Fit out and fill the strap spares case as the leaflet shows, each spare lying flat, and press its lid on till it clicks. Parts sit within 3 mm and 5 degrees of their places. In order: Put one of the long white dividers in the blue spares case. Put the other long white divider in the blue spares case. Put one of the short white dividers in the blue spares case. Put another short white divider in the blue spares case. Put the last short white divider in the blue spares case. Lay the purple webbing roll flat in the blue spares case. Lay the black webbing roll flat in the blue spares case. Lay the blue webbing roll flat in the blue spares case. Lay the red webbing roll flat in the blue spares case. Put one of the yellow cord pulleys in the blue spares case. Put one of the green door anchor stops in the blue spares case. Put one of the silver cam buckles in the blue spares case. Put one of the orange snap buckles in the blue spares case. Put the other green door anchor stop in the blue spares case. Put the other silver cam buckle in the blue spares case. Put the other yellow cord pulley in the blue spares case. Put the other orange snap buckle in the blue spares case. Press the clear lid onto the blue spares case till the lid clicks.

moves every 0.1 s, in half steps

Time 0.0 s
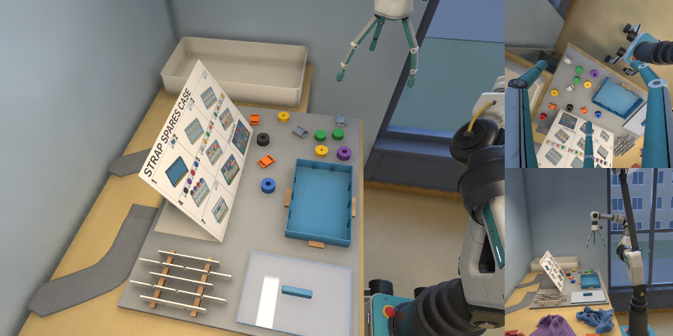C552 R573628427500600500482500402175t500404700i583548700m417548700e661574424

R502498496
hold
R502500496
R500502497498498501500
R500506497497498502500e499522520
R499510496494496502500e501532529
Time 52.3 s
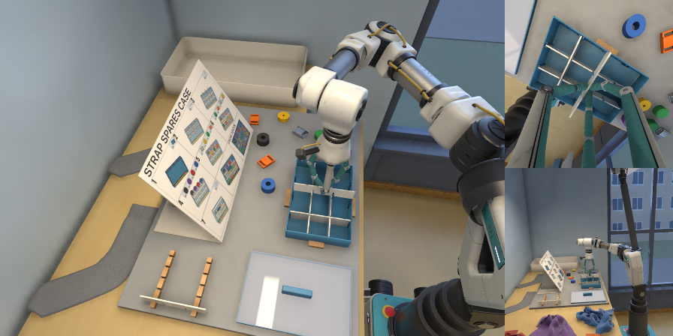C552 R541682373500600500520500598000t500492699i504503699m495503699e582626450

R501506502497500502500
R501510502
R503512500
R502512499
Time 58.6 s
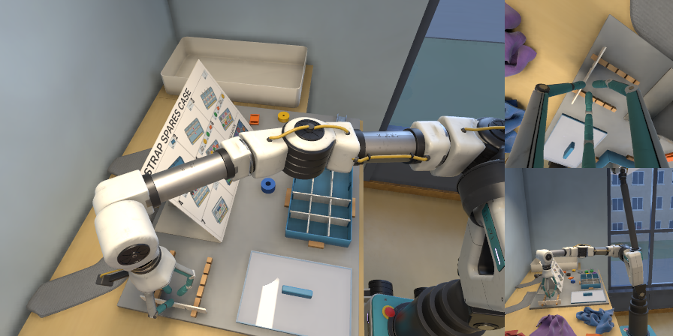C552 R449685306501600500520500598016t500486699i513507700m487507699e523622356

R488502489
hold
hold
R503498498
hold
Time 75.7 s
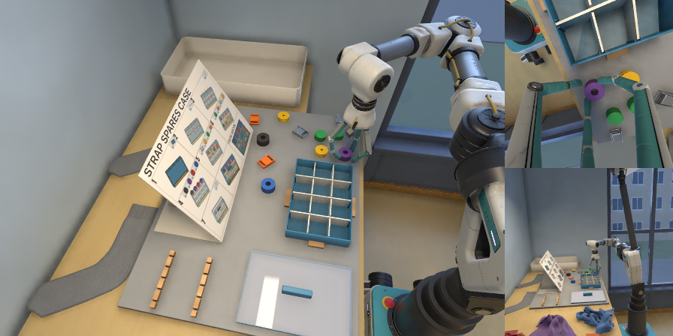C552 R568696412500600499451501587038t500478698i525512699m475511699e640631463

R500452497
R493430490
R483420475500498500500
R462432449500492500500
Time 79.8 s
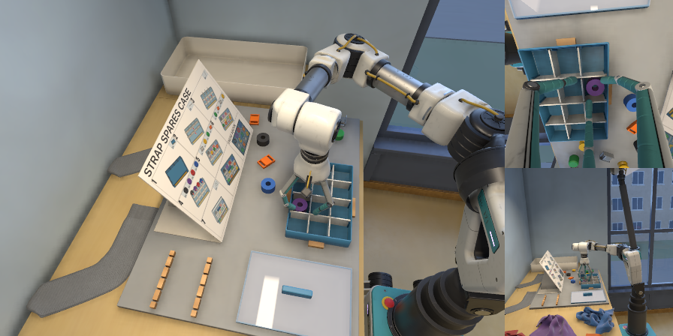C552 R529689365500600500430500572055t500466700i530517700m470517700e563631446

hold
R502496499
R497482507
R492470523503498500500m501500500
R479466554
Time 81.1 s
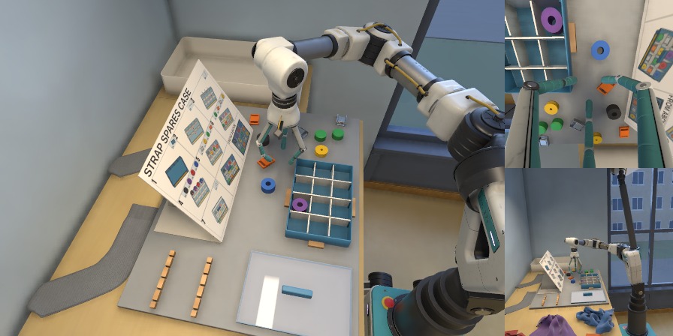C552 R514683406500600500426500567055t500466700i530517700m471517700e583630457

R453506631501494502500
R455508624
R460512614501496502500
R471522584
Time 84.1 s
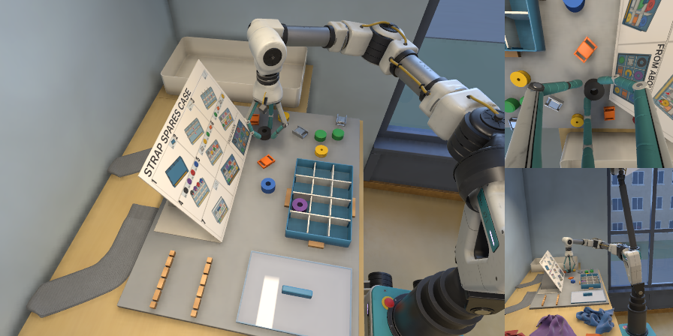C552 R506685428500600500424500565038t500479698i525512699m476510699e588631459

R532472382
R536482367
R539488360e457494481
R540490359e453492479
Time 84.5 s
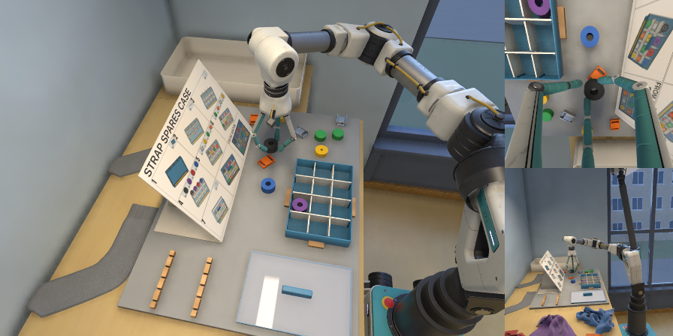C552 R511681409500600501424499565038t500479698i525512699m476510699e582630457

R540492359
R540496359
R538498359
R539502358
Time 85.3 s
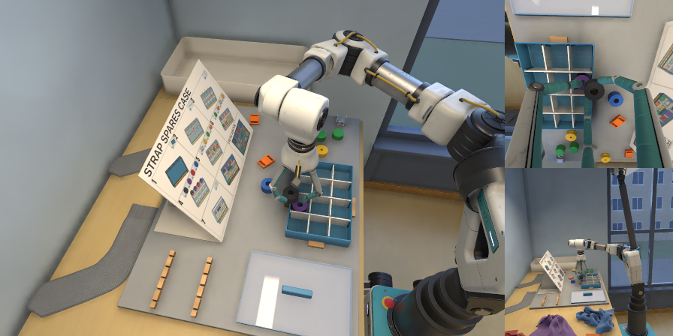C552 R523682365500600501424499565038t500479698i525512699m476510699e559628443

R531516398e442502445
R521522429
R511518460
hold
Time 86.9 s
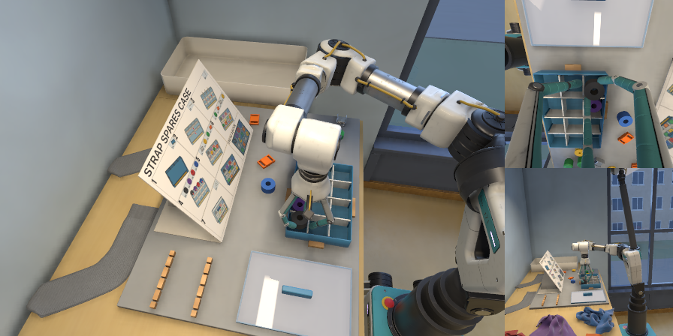C552 R527685351500600500424500565038t500479698i525512699m476510699e550628434

hold
R500510497
R502522499m508499498
R502522499t500497500i494500499m505501499
R502514499t500492501i500503500m499504500
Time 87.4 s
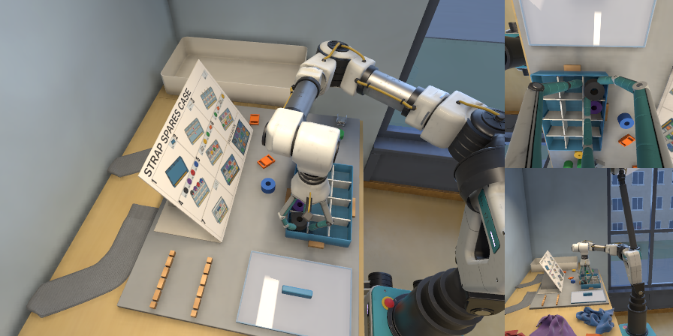C552 R527688351500600500424500565038t500478698i525512699m475510699e550629435

Rt500489501i504505500m496506500
Rt500491501m496506500
Ri503503500
R500496500i501501500
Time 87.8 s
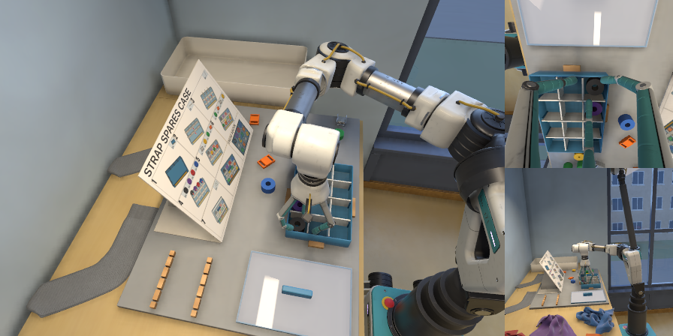C552 R527689351500600500424500565054t500466699i529517699m471517699e550630435

R494482509
R486468525500504500500
R467464555500508500500
R452470585500514500500
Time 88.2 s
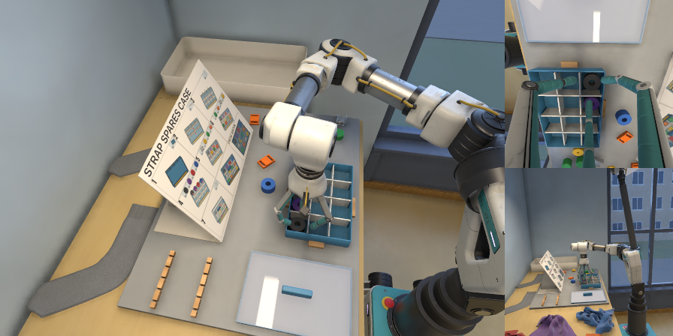C552 R524685354500600500425500566055t500466699i529517699m471517699e552629437

R439482609500516500500
R433492620500518500500
R432504619501520502500
R438514610503518500500
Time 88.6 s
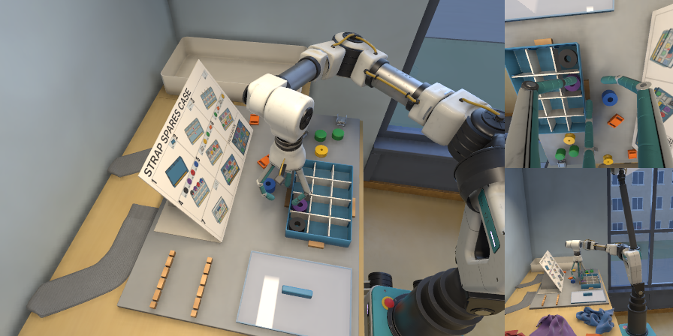C552 R514684372500600499432501573055t500466699i529517699m471517699e562629445

R454528584503514500500m500499500
R471536552
R486528525
R494516509
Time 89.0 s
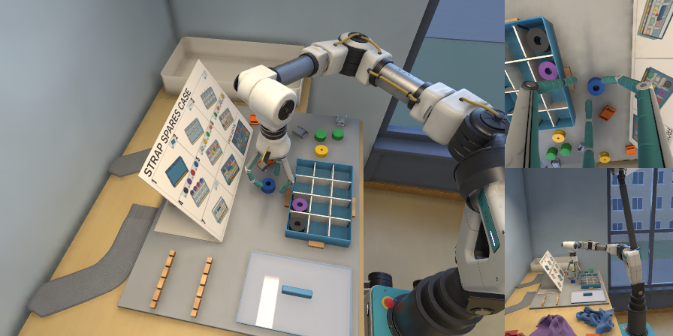C552 R508688383501600500436500577055t500466699i529517699m471517699e566632448

hold
hold
hold
hold
R503510498e506500505
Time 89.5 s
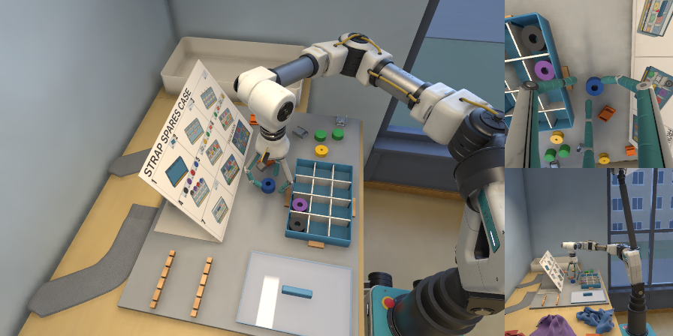C552 R508689384500600500436500577055t500466699i529517699m471517699e566632448

R505524497498500501500
R506532498
R503530498t500502500i498499500m502499500
R503522498t500508500i493496500m507496500
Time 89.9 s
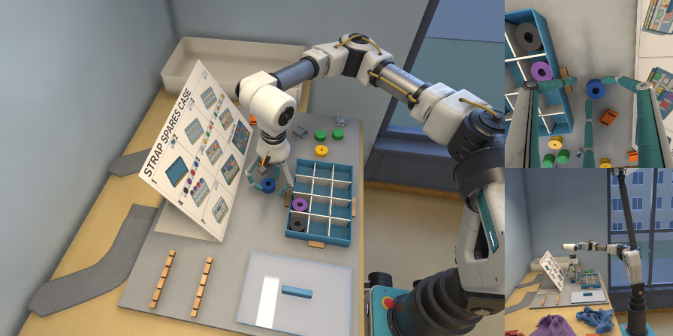C552 R508694384500600500436500577054t500467699i529517699m471516699e567633449

R500514497t500502500i500499500m501500500
R500508497t500504499i494496499m506497499
Rt500505499i492496498m508496498
Rt500507499i491495498m509495498
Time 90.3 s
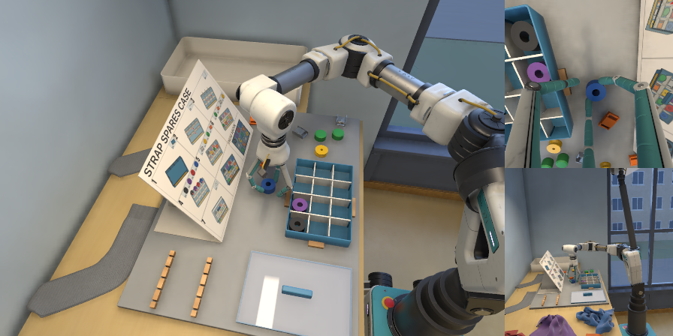C552 R508696384500600500436500577043t500473698i525513699m475513699e567634449

hold
hold
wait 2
R502494499
R502474499
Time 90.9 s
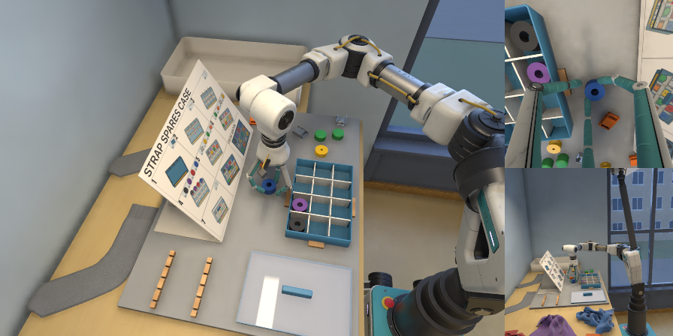C552 R508696384500600500436500577038t500477698i525511698m475511699e567634449

R504448499
R515426504
R533416509
R568430523
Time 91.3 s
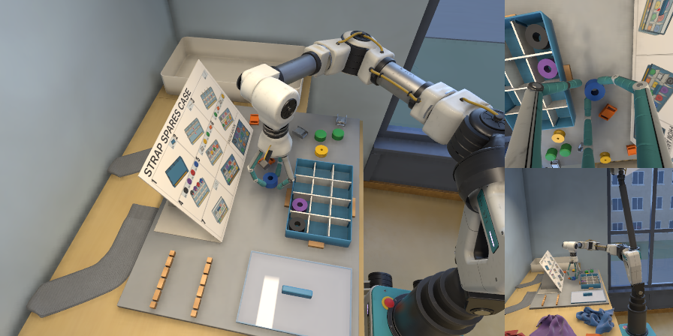C552 R510687384500600500436500577038t500477698i525511698m475511699e568631450

R598450539
R621476547
R625496549e617504552
R602514538e602508541
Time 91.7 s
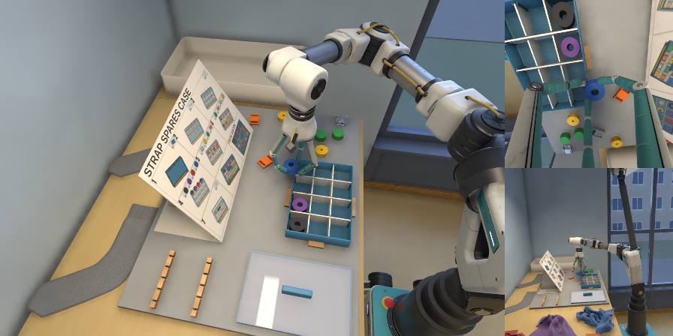C552 R526681391499600500436500577038t500477698i525511698m475511699e582630457

R572524525e578506528
R541520513e548506516
R520512503
hold
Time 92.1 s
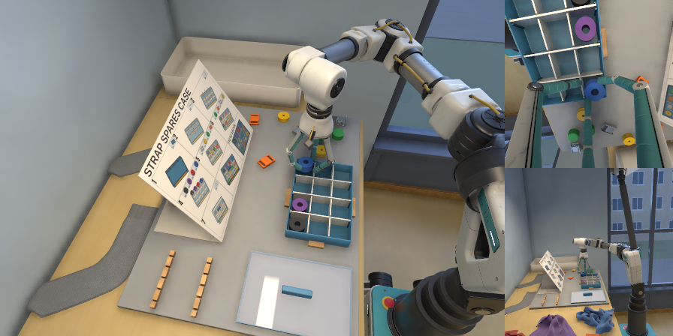C552 R535685395499600500436500577038t500477698i525511698m475511699e592630461

hold
hold
hold
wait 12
R502504499502500499500
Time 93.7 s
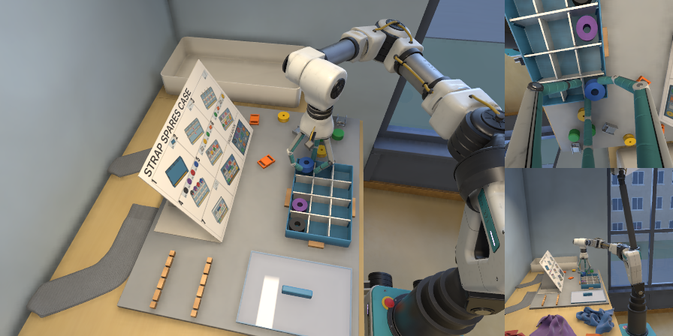C552 R535685395500600500436500577038t500477698i525511698m475511699e592630461

R500512500
R500518500
R500518497
R502512499t500497500i495500499m505500499
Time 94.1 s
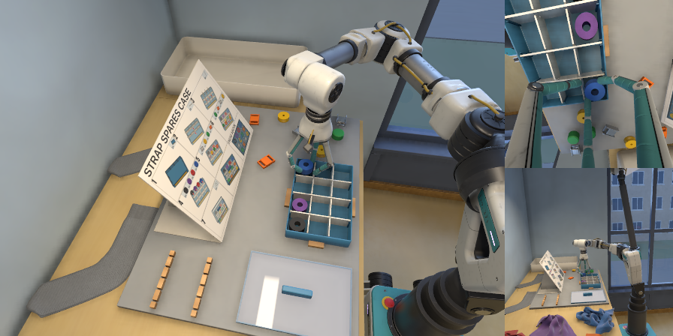C552 R535688395500600500436500577038t500477698i525511698m475511699e592631461

Rt500492501i500503500m499503500
Rt500490501i504505501m496505501
Rt500492501i504505501m495505501
Ri504504501
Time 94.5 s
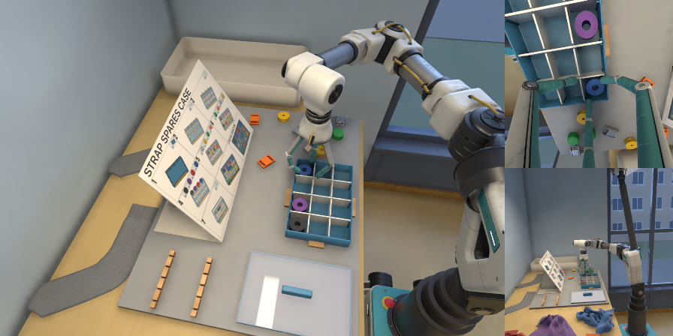C552 R535689395500600500436500577053t500467699i529516699m471516699e592631461

R500494497i502501500
R498482504500506500500
R492470513500516500500m501500500
R479468539500542500500i499500500
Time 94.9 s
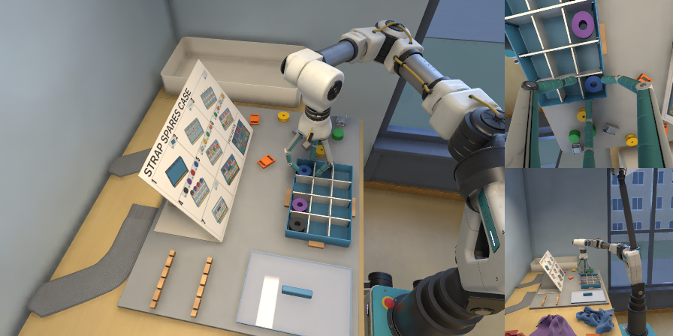C552 R534686397500600500440500580055t500466699i530517699m470517700e592631461

R464472564500566500500
R454476584500586500500
R449478594501596502500
R447478598503598500500
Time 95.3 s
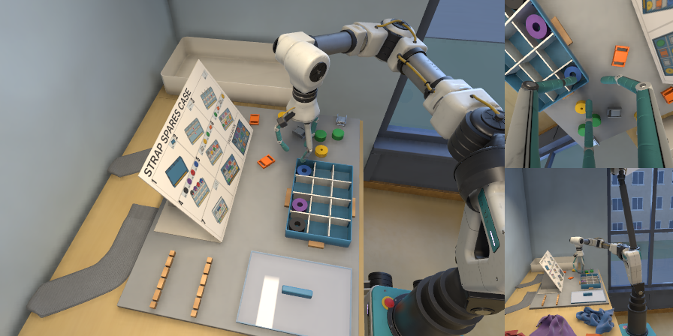C552 R527683410501600500481501598055t500466699i529517699m471517700e595630462

R447478598503600500500
R447478598503600500500e506490501
R447478598503600500500
R446478601501600502500
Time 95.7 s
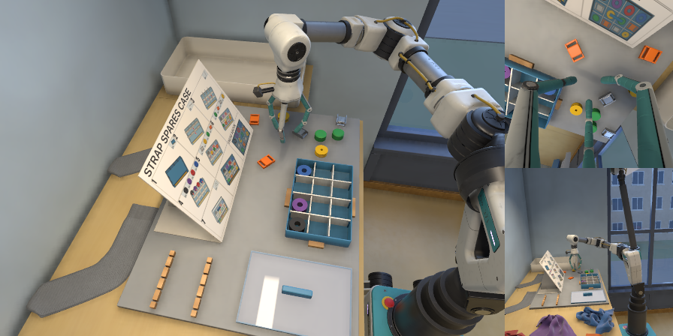C552 R518679426501600500535500594055t500466699i529517699m471517700e596629462

R445480600501600502500
R447480598501600502500
R449480597503600500500
R450480589503600500500
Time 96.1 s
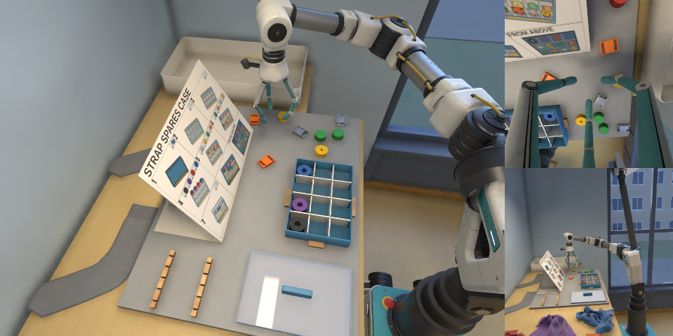C552 R510677442501600499579500561055t500466699i529517699m471517700e594628461

R449482584503602500500
R443484586503600500500
R436486589503600500500e446484479
R426488593503598500500
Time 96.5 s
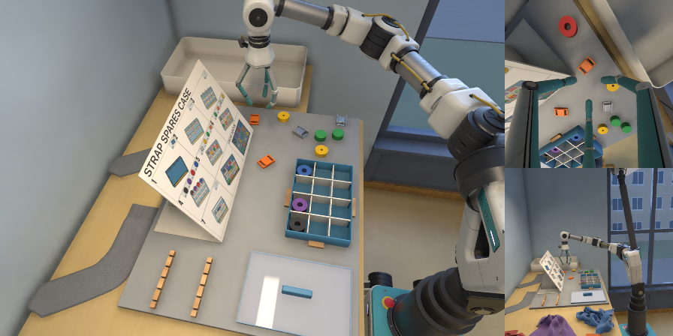C552 R500675456501600499599499510055t500466699i529517699m471517700e587627459

R421490592503600500500
R417492587504600502500
R420494581504598502500
R428500565504586502500
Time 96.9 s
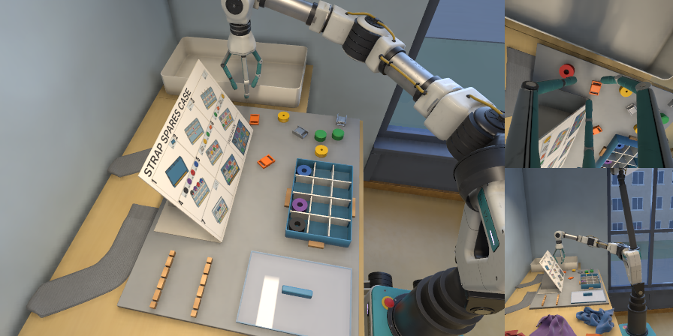C552 R487674470501600499590499457055t500466699i529517699m471517700e574623452

R438506548503572500500
R449518528503548500500
R456528511
R462538498
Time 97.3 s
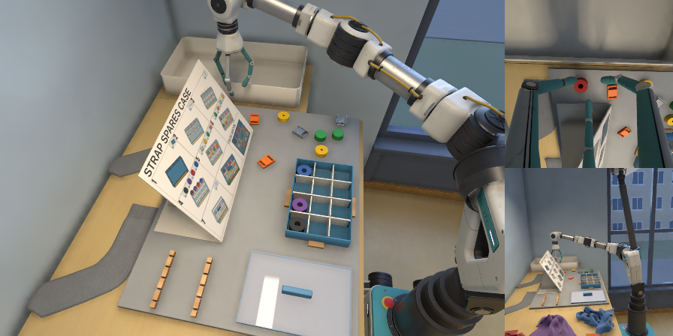C552 R478677476501600499576499435055t500466699i529517699m471517700e562621444

R463542489
R465544485
R467544484
R469544483
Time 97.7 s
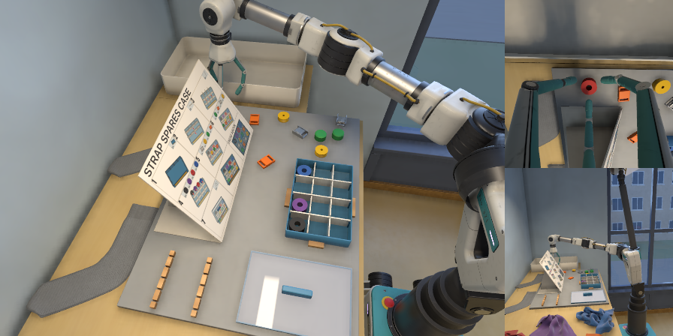C552 R472685474501600500576499435055t500466699i529517699m471517700e555623439

R471538483
R482526488
hold
hold
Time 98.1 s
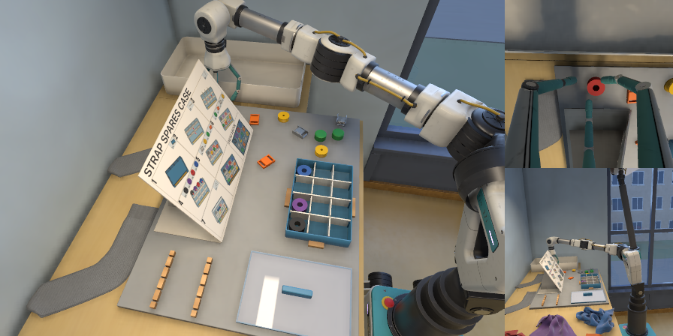C552 R468689473501600500576499435055t500466699i529517699m471517700e550625434

hold
R505498494
hold
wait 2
R508496494
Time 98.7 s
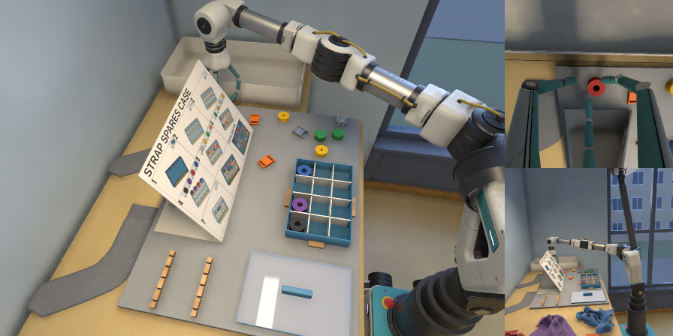C552 R468689473500600500576500435055t500466699i529517699m471517700e549625434

R510496493
R511496492
R510496493
hold
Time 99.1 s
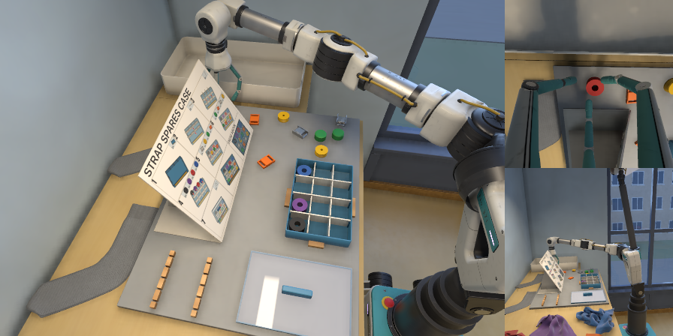C552 R469689473500600500576500435055t500466699i529517699m471517700e551625435

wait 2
R505498497
R504510495
R504522495501500502500
R505532494
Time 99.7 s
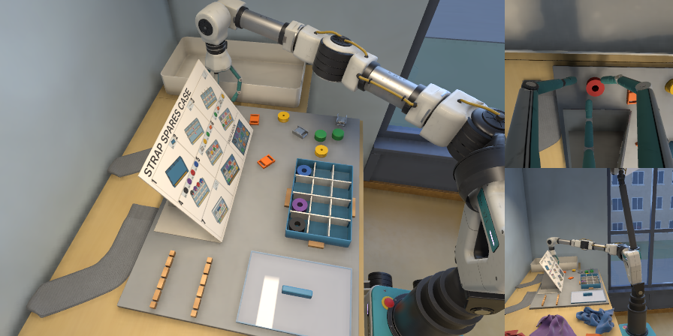C552 R469691473500600500576500435055t500466699i529517699m471517700e551626436

R507532495t500502500i498499500m502498500
R507524495t500508500i493496500m507496500
R504514495t500501500i499499500m502499500
Rt500504499i494496498m507496498
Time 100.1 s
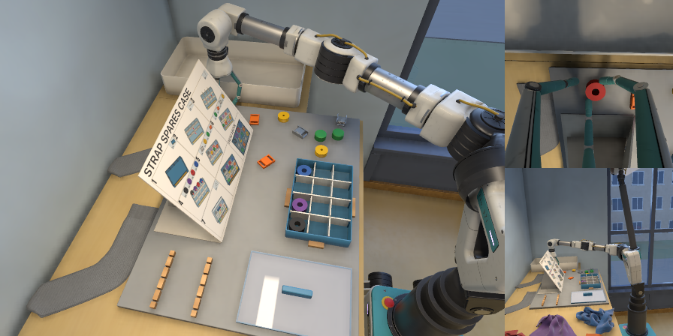C552 R469695473500600500576500435046t500471699i526515700m474514700e553629437

Rt500504499i492496498m508496498
Rt500507499i491495498m509495498
hold
hold
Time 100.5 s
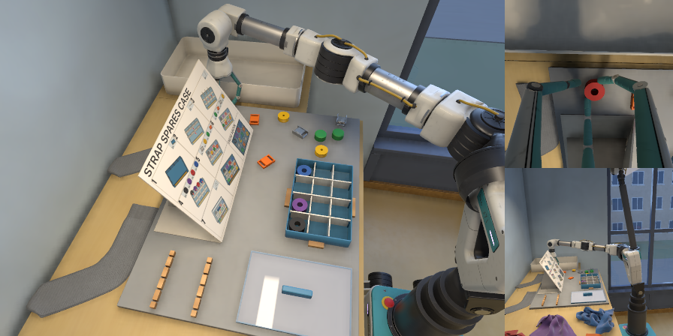C552 R469696473500600500576500435039t500477698i525511699m475511699e553629437

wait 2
R505496497
R505482497
R505464497
R510448498
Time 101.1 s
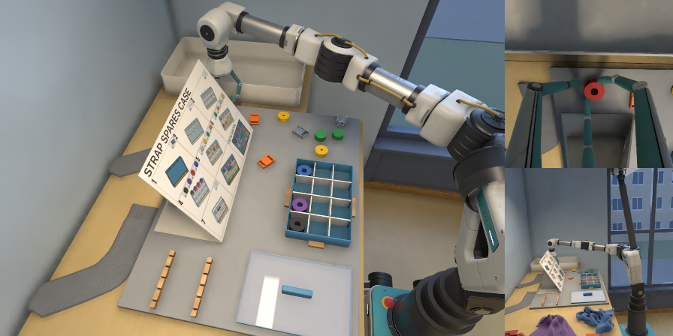C552 R469693473500600500576500435039t500477698i525511699m475511699e553628437

R516440499
R527440503
R535444505
R541444506
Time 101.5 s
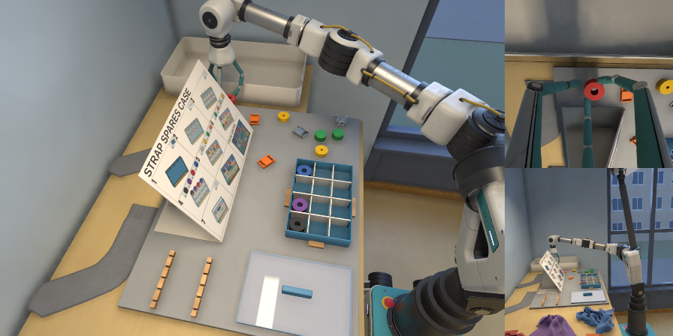C552 R473684474500600501576501435039t500477698i525511699m475511699e556624440

R544446503
R549450493
R556454478
R571458458
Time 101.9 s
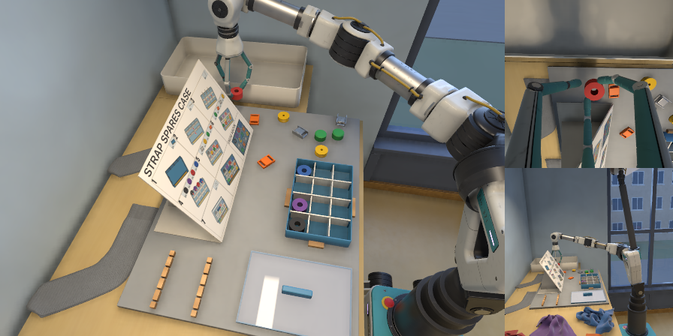C552 R480677473500600501576501435039t500477698i525511699m475511699e564623446

R586458437
R597460422
R602464409
R600472398
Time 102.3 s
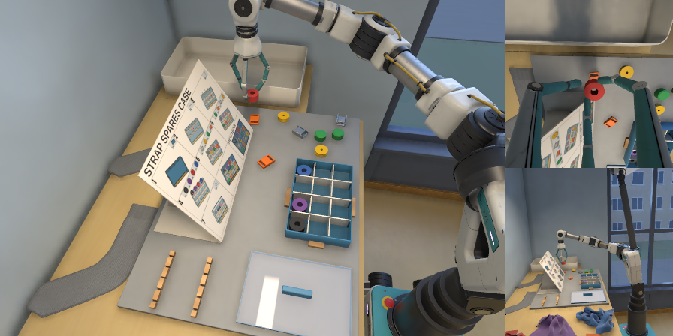C552 R494671461499600501576502435039t500477698i525511699m475511699e579624455

R593480388
R583492381
R571502375
R562514369e530510511
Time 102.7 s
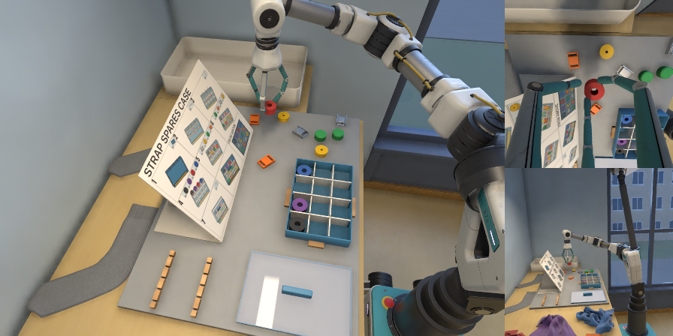C552 R507671443499600501576502435039t500477698i525511699m475511699e589626460

R554520364
R551524364
R549526365
R548526366
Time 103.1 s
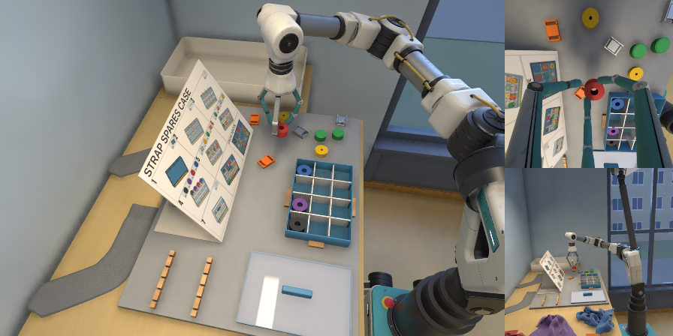C552 R515675422499600501576501435039t500477698i525511699m475511699e591627460

R548526366
R547526365
R547526365e464504486
R547526369
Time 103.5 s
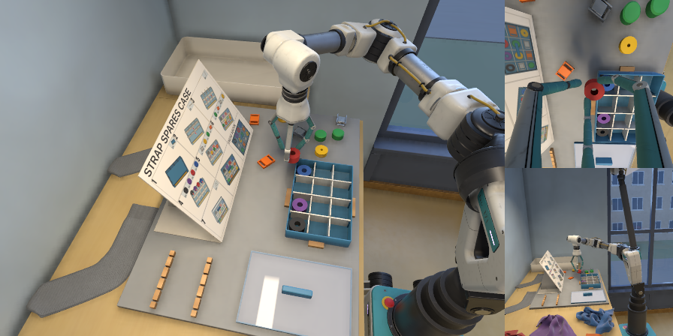C552 R522679401499600501576501435039t500477698i525511699m475511699e586629458

R544526379
R535528404
R524530434
R514522464
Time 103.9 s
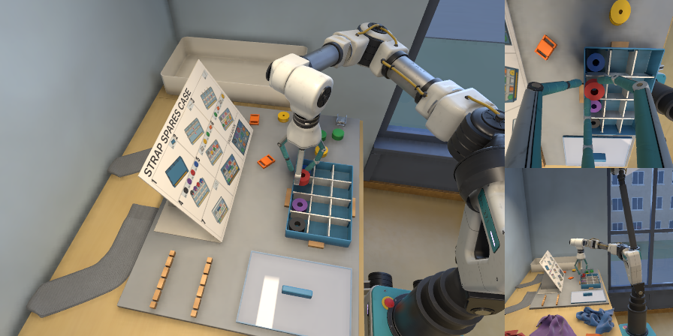C552 R527684386500600501576501435039t500477698i525511699m475511699e579629455

R507512483
hold
hold
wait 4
R497498500
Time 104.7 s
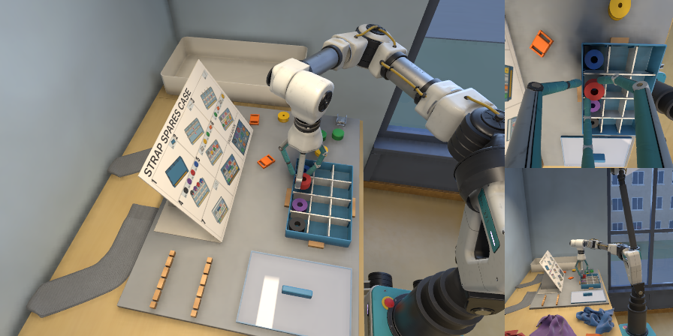C552 R527685385500600500576500435039t500477698i525511699m475511699e578630455

hold
hold
hold
R502498499
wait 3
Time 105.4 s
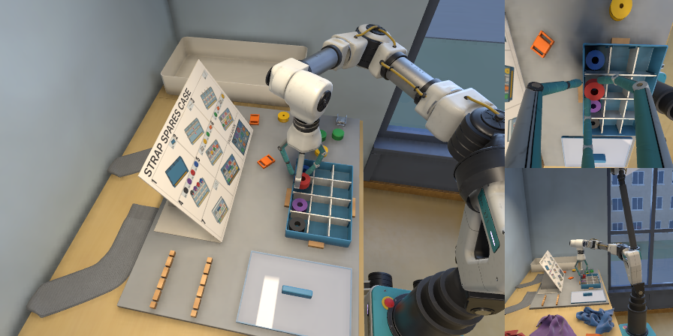C552 R527685386500600500576500435039t500477698i525511699m475511699e578630455

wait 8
R500508497
R500518497
R503520498t500497500i495500499m505501499
R503512498t500493501i500504500m500504500
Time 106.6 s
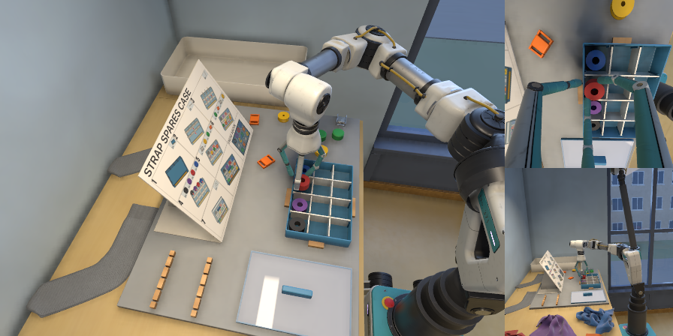C552 R526688386500600500576500435039t500476698i525511699m475511699e578631455

Rt500490502i503506501m496506501
Rt500493501i504505501m495505501
Rm496503500
Rt500499500m498501500
